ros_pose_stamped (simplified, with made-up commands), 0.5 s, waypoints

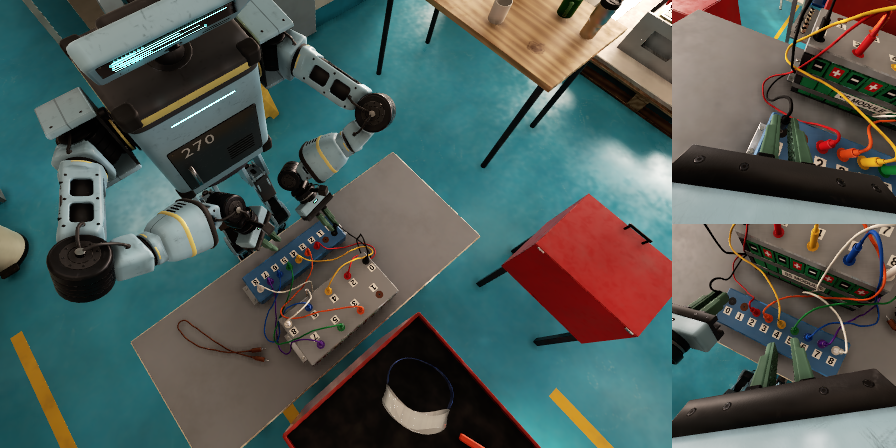R 368 -38 188, 37 27 -89, 61 -79 2, 20. L 399 151 94, 77 14 -62, 18 -98 -1, 11. Base. Camera 734 -132 1149, -29 26 -92, 63 77 2
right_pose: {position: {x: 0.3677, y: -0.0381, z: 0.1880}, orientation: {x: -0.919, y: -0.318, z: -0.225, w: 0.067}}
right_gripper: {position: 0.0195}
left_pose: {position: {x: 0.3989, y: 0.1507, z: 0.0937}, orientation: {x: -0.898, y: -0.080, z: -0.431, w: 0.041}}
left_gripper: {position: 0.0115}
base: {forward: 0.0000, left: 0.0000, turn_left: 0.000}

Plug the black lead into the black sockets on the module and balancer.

right_pose: {position: {x: 0.3744, y: -0.0488, z: 0.1820}, orientation: {x: -0.943, y: -0.256, z: -0.206, w: 0.047}}
right_gripper: {position: 0.0225}
left_pose: {position: {x: 0.3977, y: 0.1492, z: 0.0877}, orientation: {x: -0.909, y: -0.086, z: -0.407, w: 0.038}}
left_gripper: {position: 0.0005}
base: {forward: 0.0000, left: -0.0001, turn_left: 0.000}
